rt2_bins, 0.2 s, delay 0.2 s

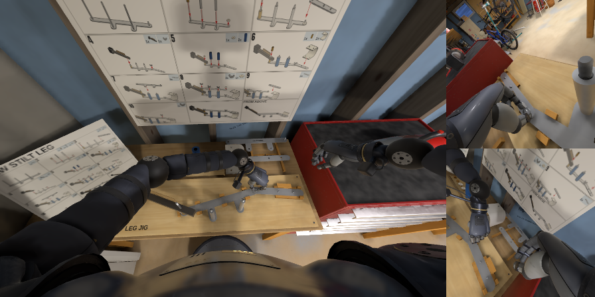R 387 -364 250, -1 9 -100, 90 43 3, 3, tips 15 38 125, 21 56 125, 4 56 125, -13 57 122, -28 58 109. L 391 -174 35, 0 0 -100, 34 94 0, 2, tips 26 -36 123, 15 -62 124, 7 -43 69, -10 -41 62, -21 -40 56. Base. Camera 125 -5 723, 59 -2 -81, -4 -100 0

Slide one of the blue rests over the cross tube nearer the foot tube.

0 128 128 128 128 128 128 246 128 128 128 128 128 128 128 128 128 128 128 128 128 128 128 128 128 133 128 128 143 150 128 129 128 128 127 128 128 128 129 128 128 129 128 128 129 128 128 128
